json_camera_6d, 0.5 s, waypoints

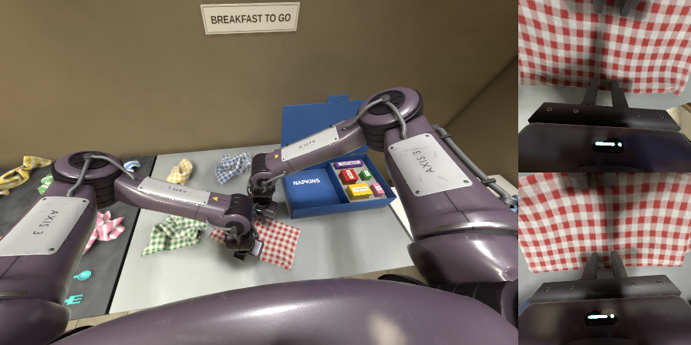R 1 184 680, -4 69 72, -93 -29 22, 24. L -40 270 613, 4 53 84, 93 28 -22, 24. Base. Head -8 52. Camera 670, 0 -61 -79
{"right": {"position": [0.001, 0.184, 0.680], "rotation": [-0.362, 0.664, -0.654, -0.931, -0.290, 0.221], "gripper": 0.024}, "left": {"position": [-0.040, 0.270, 0.613], "rotation": [0.358, -0.796, 0.488, 0.933, 0.284, -0.221], "gripper": 0.024}, "base": [0.000, 0.000, 0.000], "head": [-0.139, 0.906]}

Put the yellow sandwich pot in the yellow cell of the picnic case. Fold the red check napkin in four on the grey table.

{"right": {"position": [0.002, 0.187, 0.682], "rotation": [-0.373, 0.662, -0.651, -0.927, -0.300, 0.225], "gripper": 0.024}, "left": {"position": [-0.040, 0.272, 0.615], "rotation": [0.367, -0.796, 0.481, 0.929, 0.291, -0.228], "gripper": 0.024}, "base": [0.000, 0.000, 0.000], "head": [-0.139, 0.905]}
